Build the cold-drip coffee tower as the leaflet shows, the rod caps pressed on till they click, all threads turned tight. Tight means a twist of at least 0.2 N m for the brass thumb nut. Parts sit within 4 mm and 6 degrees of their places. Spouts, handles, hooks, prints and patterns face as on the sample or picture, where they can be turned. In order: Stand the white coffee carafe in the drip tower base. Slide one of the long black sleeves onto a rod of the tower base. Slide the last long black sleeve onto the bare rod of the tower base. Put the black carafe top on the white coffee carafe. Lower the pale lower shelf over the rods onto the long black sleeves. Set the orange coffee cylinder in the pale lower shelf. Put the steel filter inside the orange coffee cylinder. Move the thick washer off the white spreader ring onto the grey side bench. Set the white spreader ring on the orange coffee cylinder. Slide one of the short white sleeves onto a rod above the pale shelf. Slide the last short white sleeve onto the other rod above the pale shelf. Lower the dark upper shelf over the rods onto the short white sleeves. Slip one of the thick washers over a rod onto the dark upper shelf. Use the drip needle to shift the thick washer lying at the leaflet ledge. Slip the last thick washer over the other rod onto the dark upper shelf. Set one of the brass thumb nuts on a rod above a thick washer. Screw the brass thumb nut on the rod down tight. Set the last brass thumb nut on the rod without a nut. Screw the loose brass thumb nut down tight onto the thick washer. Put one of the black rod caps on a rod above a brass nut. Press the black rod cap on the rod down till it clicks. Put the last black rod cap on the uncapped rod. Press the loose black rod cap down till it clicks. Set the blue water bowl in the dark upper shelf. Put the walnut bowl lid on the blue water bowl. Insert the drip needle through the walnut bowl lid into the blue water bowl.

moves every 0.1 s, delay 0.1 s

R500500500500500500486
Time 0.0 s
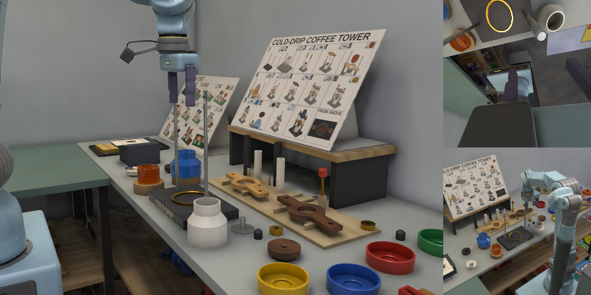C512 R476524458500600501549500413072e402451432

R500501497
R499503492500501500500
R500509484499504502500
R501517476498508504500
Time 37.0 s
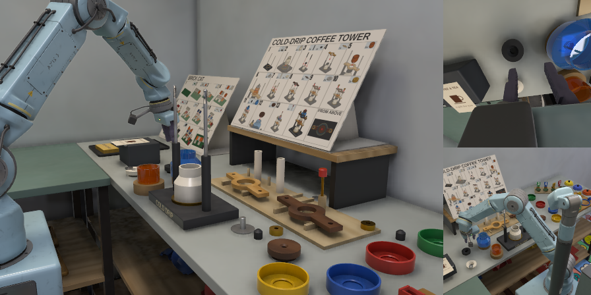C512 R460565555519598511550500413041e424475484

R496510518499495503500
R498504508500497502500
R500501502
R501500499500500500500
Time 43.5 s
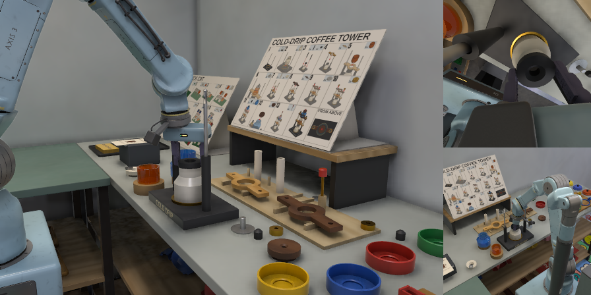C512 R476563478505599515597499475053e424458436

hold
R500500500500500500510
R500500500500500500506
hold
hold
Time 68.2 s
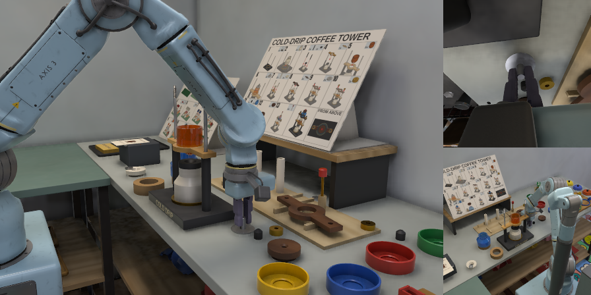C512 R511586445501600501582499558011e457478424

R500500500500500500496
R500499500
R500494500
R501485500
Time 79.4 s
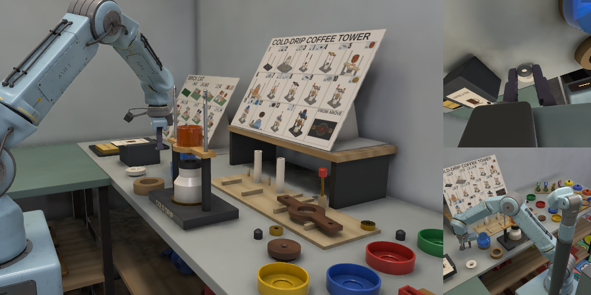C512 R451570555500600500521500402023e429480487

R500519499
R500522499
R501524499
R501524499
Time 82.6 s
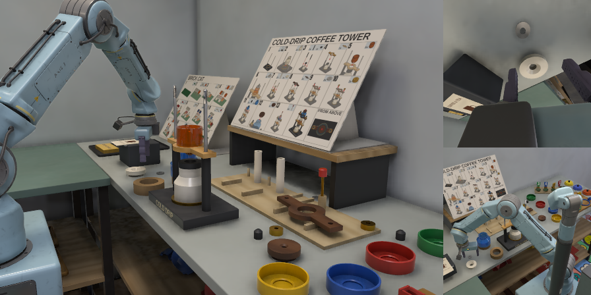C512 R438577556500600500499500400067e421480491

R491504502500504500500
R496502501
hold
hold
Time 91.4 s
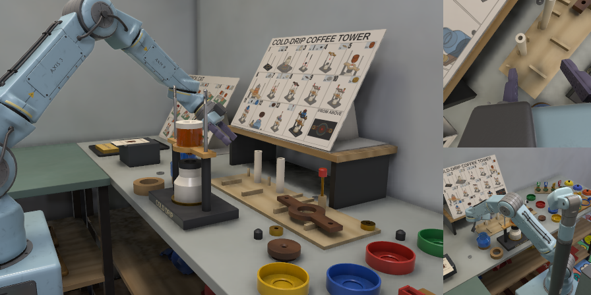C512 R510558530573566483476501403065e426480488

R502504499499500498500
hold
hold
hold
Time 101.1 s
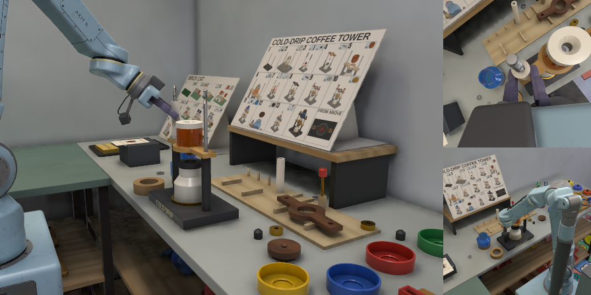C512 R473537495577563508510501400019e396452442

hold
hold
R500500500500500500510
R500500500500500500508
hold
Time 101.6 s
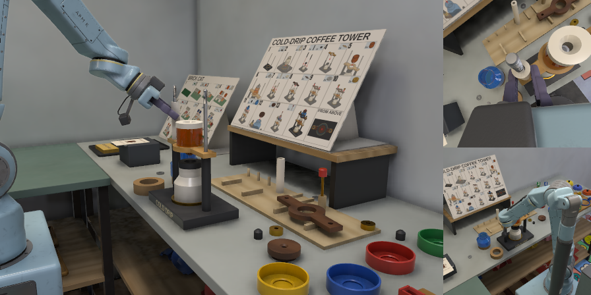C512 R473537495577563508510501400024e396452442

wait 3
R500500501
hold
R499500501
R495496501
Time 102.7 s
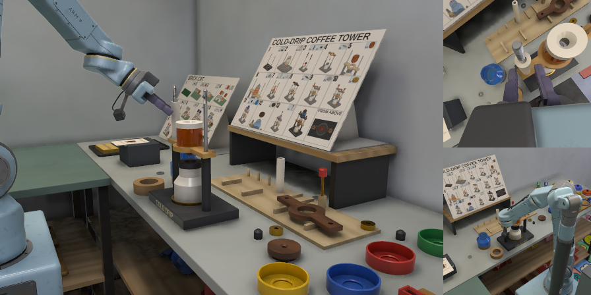C512 R467531496577563508510501400027e391451435

R495457508500498501500
R510457509499494504500
R521462508499490506500
R529469506499488507500
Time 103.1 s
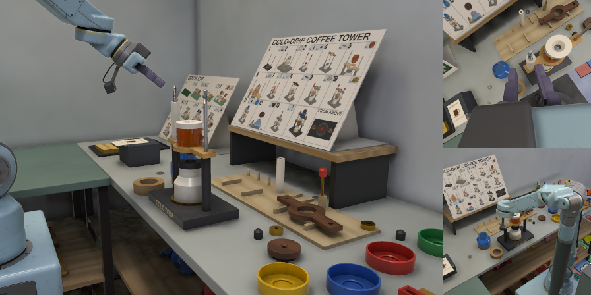C512 R466515499575566511514501401027e388450430

R530478504498487506500
R532484504498487505500
R533491502498488505500
R535496500498488504500
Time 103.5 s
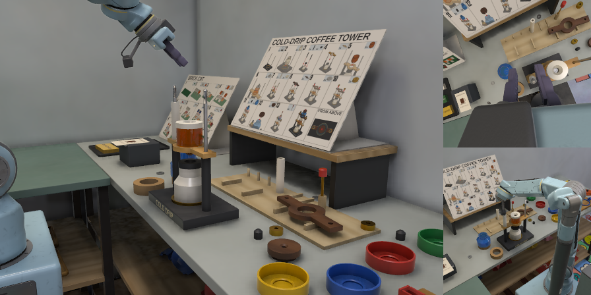C512 R480504501564573524534501406027e393451433

R536499500498488504500
R538505499499487503500
R540512498499486503500
R540519495498485502500
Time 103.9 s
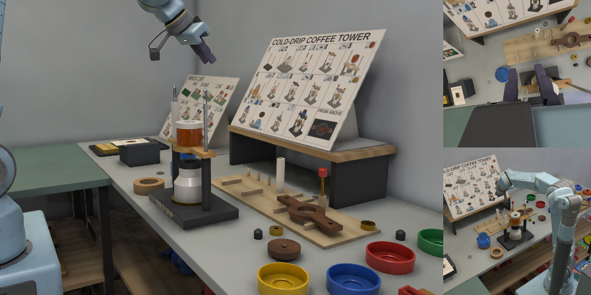C512 R497505501554577533551501414027e403453442

R541527495499484502500
R540533494500484501500
R537537493500484500500e546514500
R533541493501483499500
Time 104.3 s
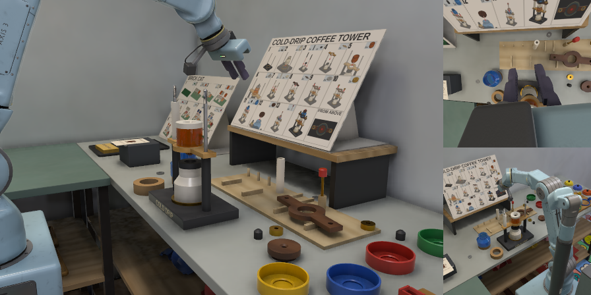C512 R512515499545579542567501426027e416456447

R530544493502483498500
R525546493503484497500
R522548493505484497500
R519549493506484497500
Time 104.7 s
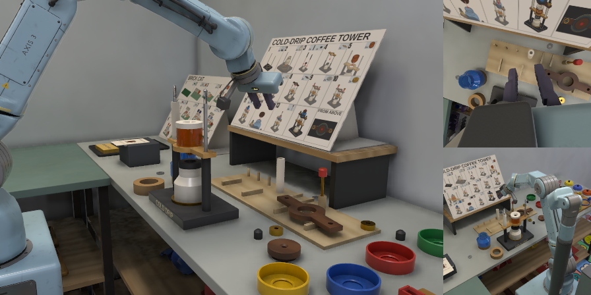C512 R526533496536577553583500444027e437464443

R516549494507485497500
R511548495508486497500
R506545497508487497500
R502535499507489497500e527528480
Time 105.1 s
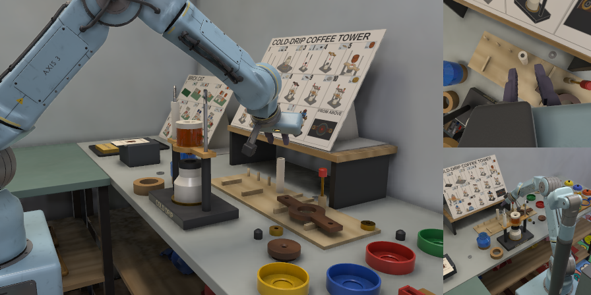C512 R534554493525569568593501464027e456477432

R499524500505493498500e517519487
R498512500502496499500
R499505500
R499501501500500500500
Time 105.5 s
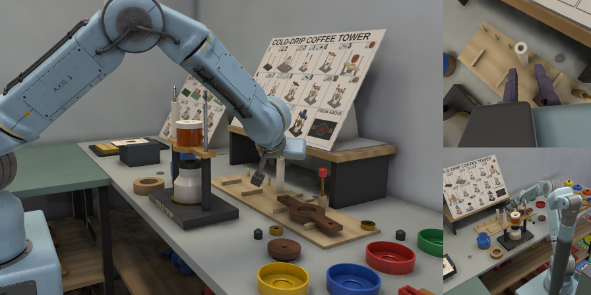C512 R534565493519563575597500475027e464486425

hold
hold
R500502502
R501505506
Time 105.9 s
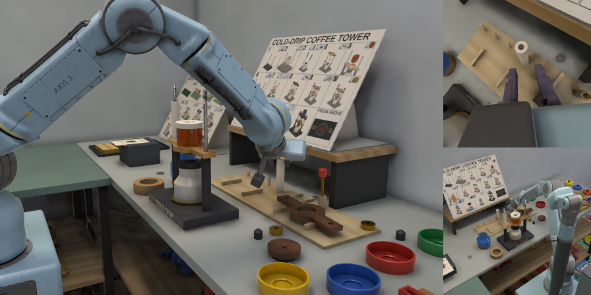C512 R534566493519563575597500475027e465486425

R502509512
R503513516
R504514517
R505512514
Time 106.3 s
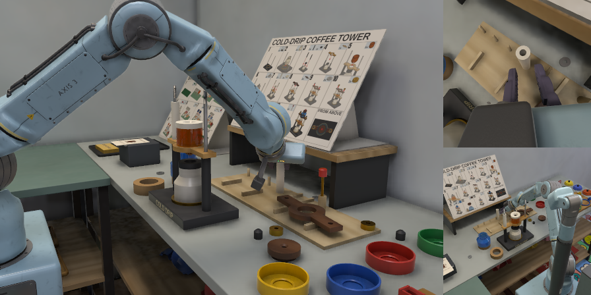C512 R535570498519563575597500475027e468491429

R504509510
R505506505500500500500
R503503503
R501501501
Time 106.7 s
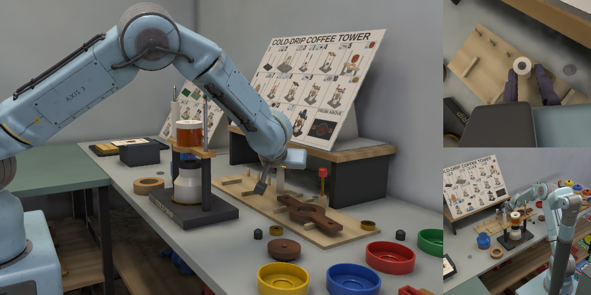C512 R537574502519563575597501475027e470494431

hold
hold
R500500500500500500485
hold
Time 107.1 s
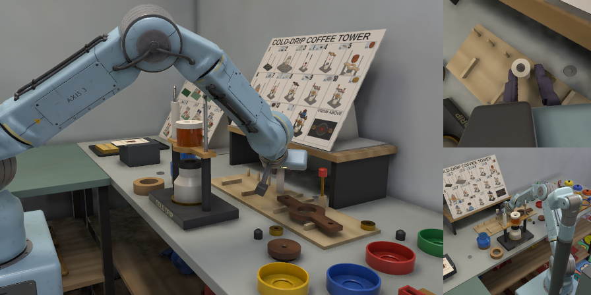C512 R537574502519563575597501475025e470494431

hold
hold
hold
R499497497
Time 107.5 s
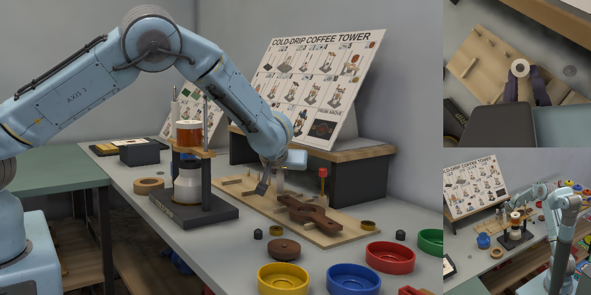C512 R537574502519563575597501475019e470494431

R498493492500500500490
R495483486
R490471480
R485460478
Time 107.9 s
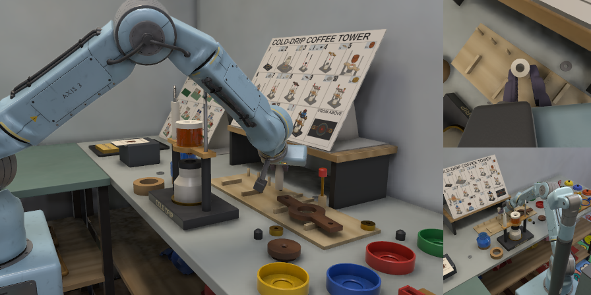C512 R535569498519563575597501475019e468491429

R481455479
R480454480
R478452480
R478453481
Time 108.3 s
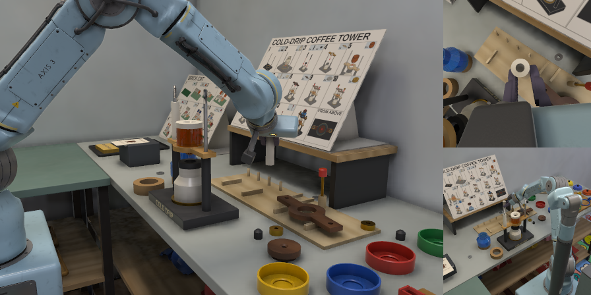C512 R526547487519563575597500475019e451473423

R476453481
R475454481
R475455480
R474456479
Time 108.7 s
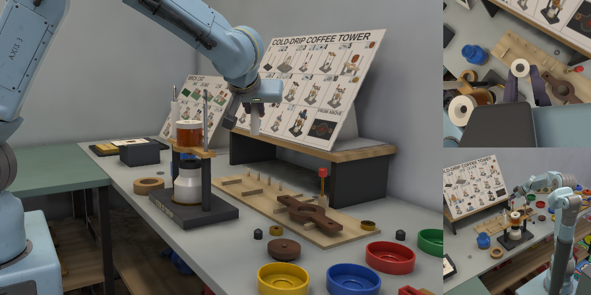C512 R515526479519563575597500475019e433462421

R472457479
R470459478
R469461476
R469466475
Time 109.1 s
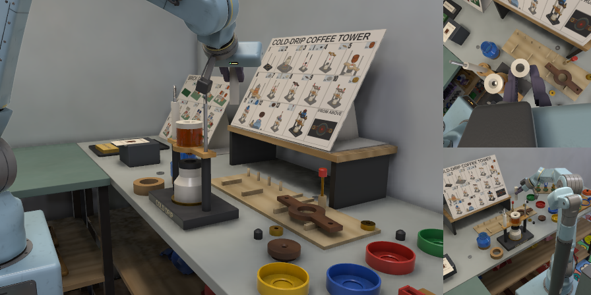C512 R504511470519563575597500475019e419456422

R469473474
R474484478
R482495485
R492501492
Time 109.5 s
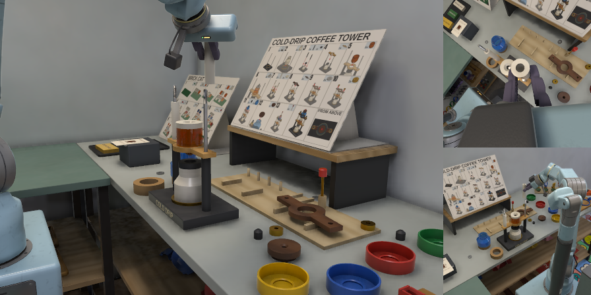C512 R491501460519563575597500475019e402451425

hold
R500500499
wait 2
R500502500
R499505500
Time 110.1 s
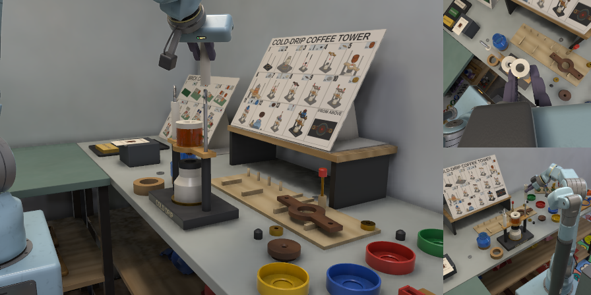C512 R490501459519563575597500475019e402451425

R499507500
R500507500
R500508500
R500510500
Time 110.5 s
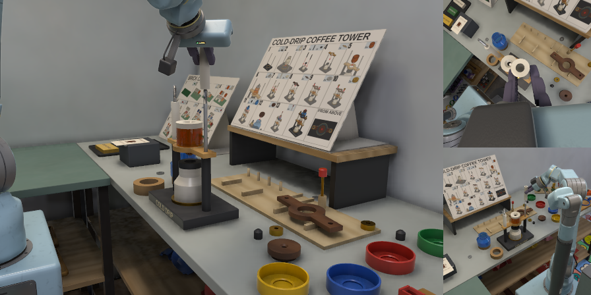C512 R490504459519563575597500476019e402451424

R500512500
R500513500
R500512500
R500509501
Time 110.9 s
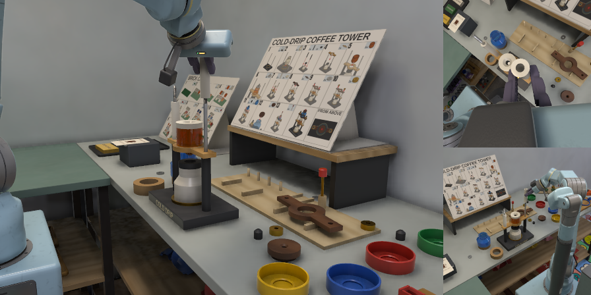C512 R490510459519563575597500475019e404452424

R500505500
R499503499
hold
R501500499
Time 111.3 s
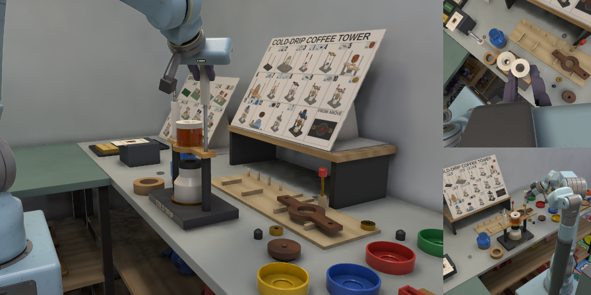C512 R490512459519563575597500475019e404452423

R501501500500500501500
R500503500
R500503501
hold
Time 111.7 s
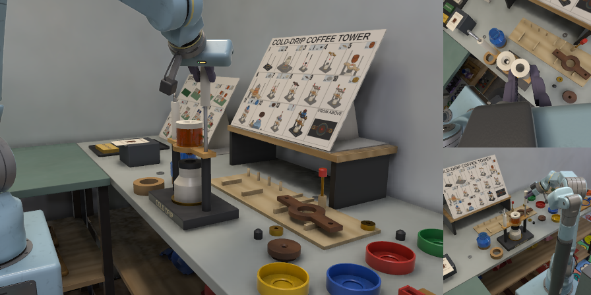C512 R490512459518563575597501475019e405452423

R500500500
hold
hold
R500502500
R500505500
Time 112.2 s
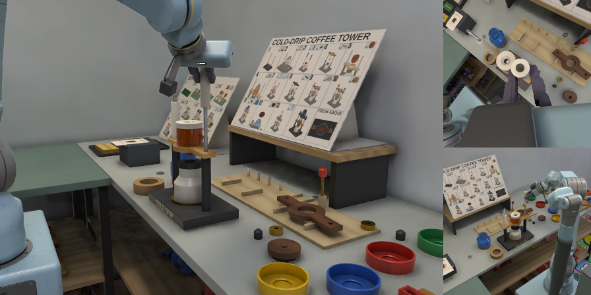C512 R490513459518563575597501475019e405452423

R500511500
R500518500
R500525500
R500531500
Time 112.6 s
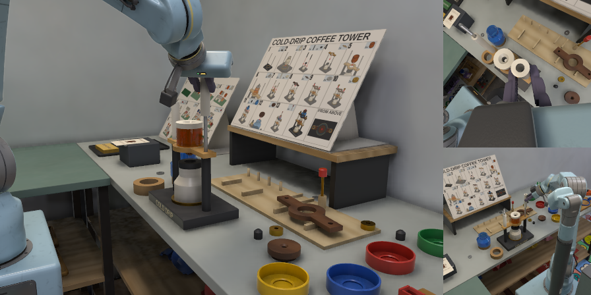C512 R490520459518563575597501475019e408452422

R500531500
R500529500
R500523500
R500518500
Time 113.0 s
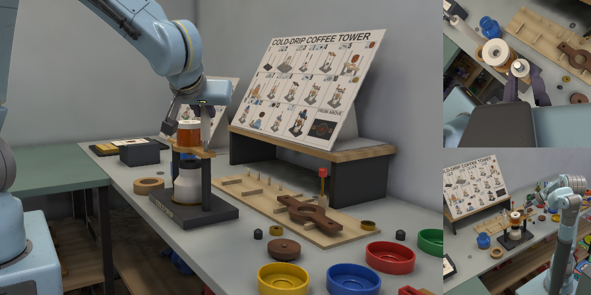C512 R491532459518563575597501475019e414454420

R500513500
R500509499
hold
R500501500
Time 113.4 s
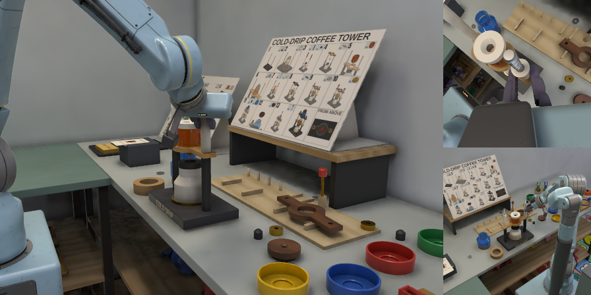C512 R491537459518563575597501475019e416455419

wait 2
R500501500500500500510
R500501500500500500507
R500500500
hold
